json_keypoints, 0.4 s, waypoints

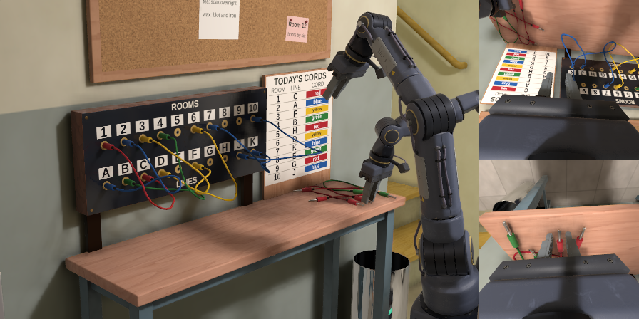R 462 -48 18, 26 1 -97, -3 100 0, 25. L 448 168 362, 57 0 -82, 0 100 0, 26. Base. Camera -692 1628 630, 70 -68 -24, -70 -72 0
{"right": {"points": [431.2, -49.7, 134.1, 462.9, -70.8, 18.1, 461.3, -26.0, 18.2]}, "left": {"points": [379.0, 167.8, 460.5, 447.6, 190.6, 362.1, 447.7, 145.0, 362.1]}, "base": [0.0, 0.0, 0.000]}

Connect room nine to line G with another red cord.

{"right": {"points": [431.2, -49.8, 132.0, 462.5, -58.3, 16.0, 461.8, -38.3, 16.1]}, "left": {"points": [379.1, 167.7, 460.4, 447.8, 190.6, 362.0, 447.9, 144.9, 362.1]}, "base": [0.1, 0.0, 0.000]}
